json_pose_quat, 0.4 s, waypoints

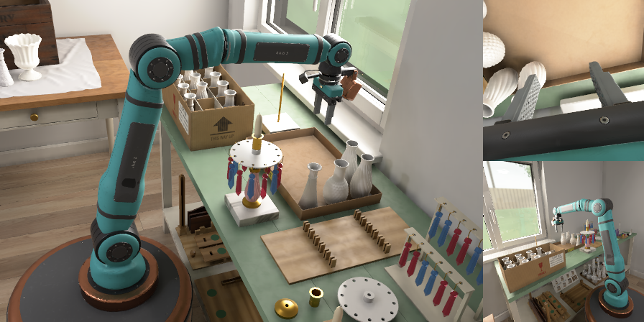R 748 -118 214, -1 1 -100, 18 98 1, 64. Base. Camera -269 -1169 962, 47 69 -55, 85 -53 6
{"arm": {"position": [0.748, -0.118, 0.214], "rotation": [0.003, -0.092, -0.996, -0.003], "gripper": 0.064}, "base": [0.000, 0.000, 0.000]}

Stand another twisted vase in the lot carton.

{"arm": {"position": [0.795, -0.225, 0.203], "rotation": [0.001, -0.092, -0.996, 0.000]}}
